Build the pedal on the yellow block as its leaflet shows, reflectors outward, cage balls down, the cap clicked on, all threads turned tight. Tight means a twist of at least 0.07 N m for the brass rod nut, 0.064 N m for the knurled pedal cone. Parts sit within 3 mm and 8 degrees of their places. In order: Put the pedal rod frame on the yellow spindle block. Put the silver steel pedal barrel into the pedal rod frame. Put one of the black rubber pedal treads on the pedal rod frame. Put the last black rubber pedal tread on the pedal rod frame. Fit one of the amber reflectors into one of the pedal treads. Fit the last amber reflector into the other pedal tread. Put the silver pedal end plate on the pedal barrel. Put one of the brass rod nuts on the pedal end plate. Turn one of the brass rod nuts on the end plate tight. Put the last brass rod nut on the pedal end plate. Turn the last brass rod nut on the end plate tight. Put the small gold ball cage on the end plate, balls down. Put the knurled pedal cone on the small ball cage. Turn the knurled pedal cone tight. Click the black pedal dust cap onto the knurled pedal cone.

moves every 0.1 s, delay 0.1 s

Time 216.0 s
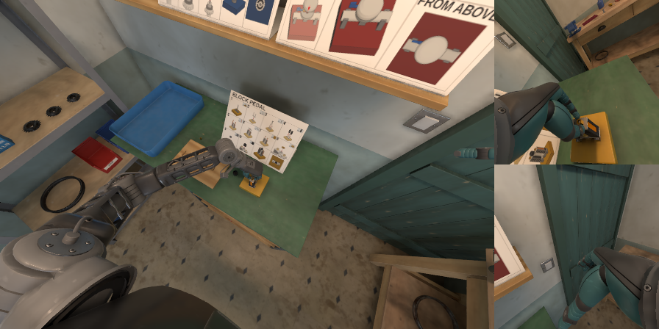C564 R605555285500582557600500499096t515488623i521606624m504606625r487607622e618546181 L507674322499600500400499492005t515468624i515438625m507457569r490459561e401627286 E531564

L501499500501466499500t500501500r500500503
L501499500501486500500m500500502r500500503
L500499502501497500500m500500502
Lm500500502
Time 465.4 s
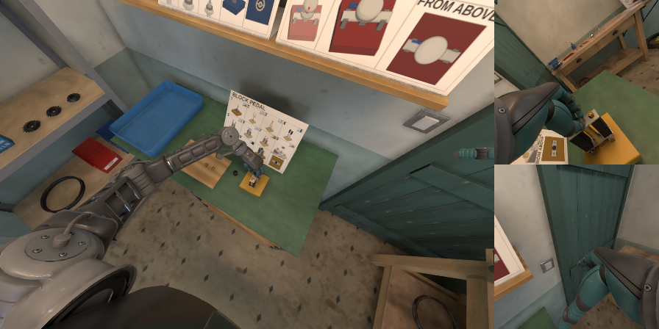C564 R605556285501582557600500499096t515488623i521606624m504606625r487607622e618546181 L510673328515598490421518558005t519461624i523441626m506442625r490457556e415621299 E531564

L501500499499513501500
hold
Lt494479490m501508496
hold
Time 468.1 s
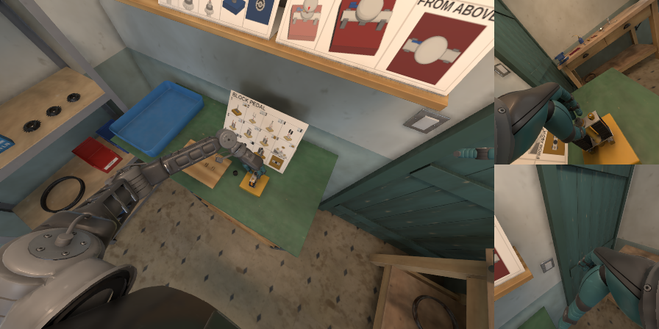C564 R605556285500582557600500499096t515488623i521606624m504606625r487607622e618546181 L509673328516599495407517532022t515472624i524435625m506434625r490460566e405623294 E531564

L500499499500478499500
L500499499500489499500
hold
hold
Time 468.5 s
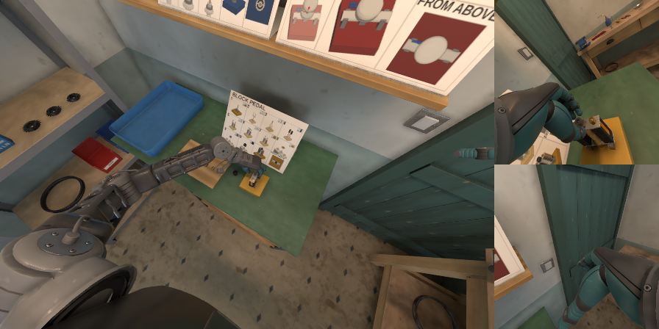C564 R605556285500582557600500499096t515488623i521606624m504606625r487607622e618546181 L510673328518598498402518512022t515472624i524435625m506434625r490460566e400623290 E531564

hold
Lt500495500i500504500m501504500
hold
Lt500495500i500504500m500504500
Lt500495500i500504500m500504500
Lt500495500i500504500m500504500
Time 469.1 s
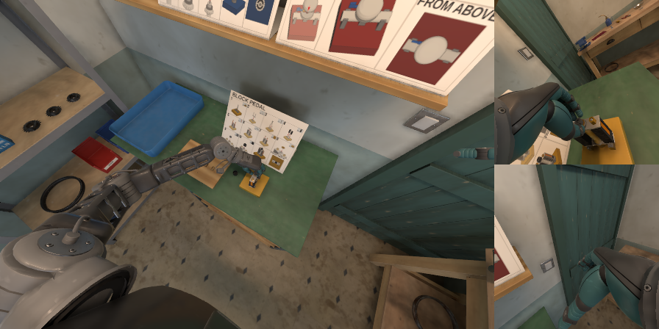C564 R605556285501582557600500499096t515488623i521606624m504606625r487607622e618546181 L509673328518598498402518512013t515467625i524439625m506438625r490460566e400623290 E531564

Lt500495500i500504500m500504500
Lt500496498i500501499m500501499
Lt501487495i499505498m499505497r500500498
Lt502478491i498509496m499509495r500500497
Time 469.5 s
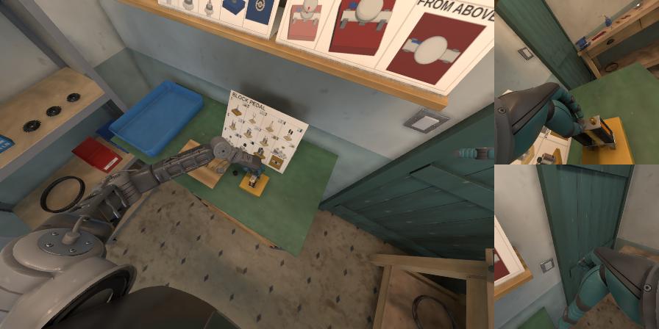C564 R605556285501582557600500499096t515488623i521606624m504606625r487607622e618546181 L509673328518598498402518512008t515464624i524441625m506440625r490460566e400623290 E531564

L500500500t502477490i498511496m499511495r500500497
Lt502478491r500500497
Lr500500497
Lr500500497
Lr500500497
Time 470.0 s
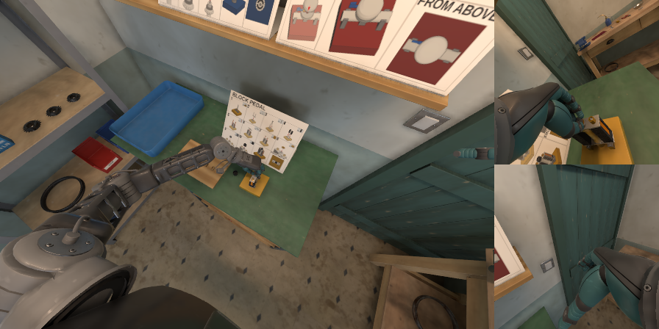C564 R605556285500582557600500499096t515488623i521606624m504606625r487607622e618546181 L509673328518598498402518512005t515462624i524443625m506441624r490460561e400623290 E531564

hold
Lr500499497
hold
hold
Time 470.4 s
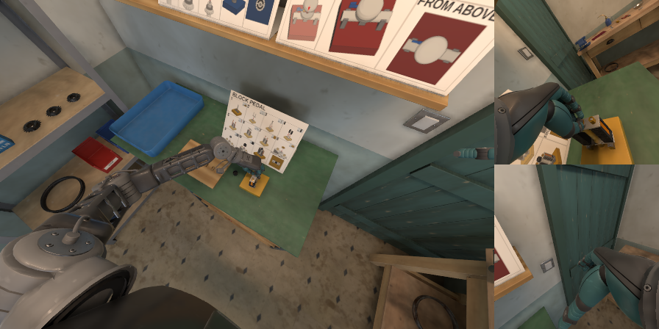C564 R605556285500582557600500499096t515488623i521606624m504606625r487607622e618546181 L509673328518598498402518512005t515462624i524443625m506441624r490459557e400623290 E531564

Li497510496r500499499
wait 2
L500500501500509501500
L500501502500519501500
L500501502500523501500
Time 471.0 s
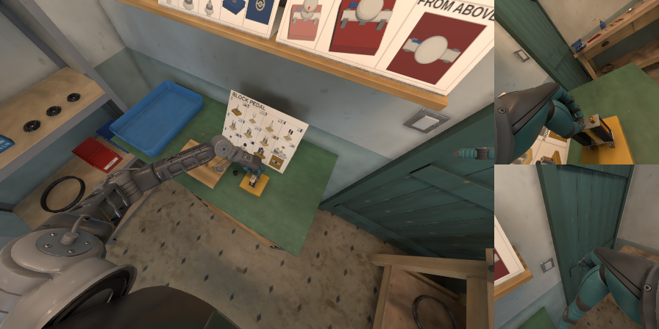C564 R605556285501582557600500499096t515488623i521606624m504606625r487607622e618546181 L509673328517598496405517525005t516462624i523442625m505442624r490458556e403623293 E531564

L500500501500523500500
L500501501500522500500t499483493i498510496m500508496r500499499
L501501501500522500500t497487495i499508497m501506498
L501501501500523501500t496487495i499509497m501505498
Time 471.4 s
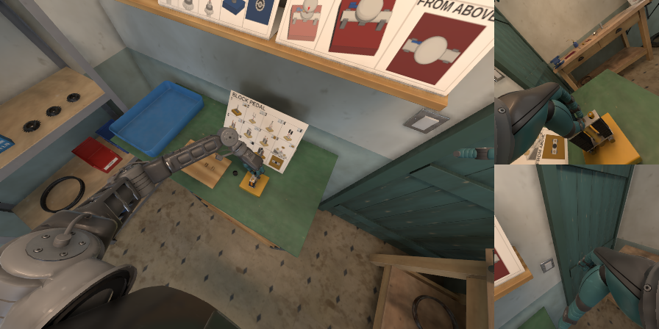C564 R605556285501582557600500499096t515488623i521606624m504606625r487607622e618546181 L509673328515598491416517552005t518462624i523441625m505442624r490457556e410622297 E531564

L500500500500521501500
L500500499499513501500t495484494i498511496m500506497
L499501499t495483493i497512496
L499501499500501500500t495480492i497513495m500507497
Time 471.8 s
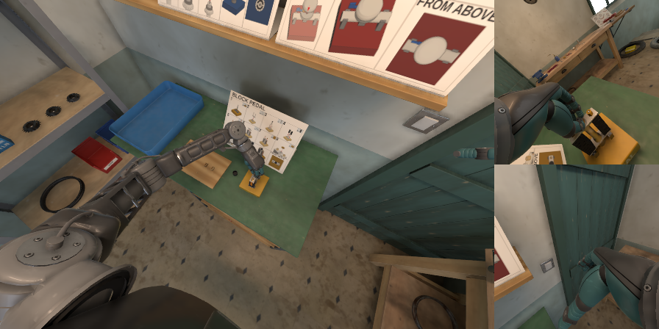C564 R605555285501582557600500499096t515488623i521606624m504606625r487607622e618546181 L510673328512598487431517571005t518462624i524441625m506443624r490457555e419620301 E531564

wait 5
Lt496490496i499507497m500504498
Lt500501500i500501500m500501500
Lt500502500i500498500m500498500
Lt500504500i500496500m500495500
Lt498507500i500494500m500492501r500501503
